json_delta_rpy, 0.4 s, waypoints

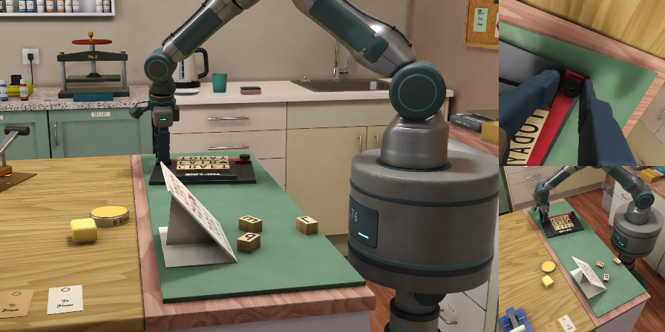R 565 -386 45, -1 -21 -98, -8 -97 21, 33. Base. Camera 817 1267 429, -28 -93 -24, -96 29 0

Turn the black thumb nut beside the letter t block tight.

{"arm": {"position": {"x": 8.8, "y": 1.5, "z": 2.0}, "rotation": {"roll": 0.2, "pitch": 0.1, "yaw": 38.5}}, "base": {"forward": 0.0, "left": -0.1, "turn_left": 0.0}}
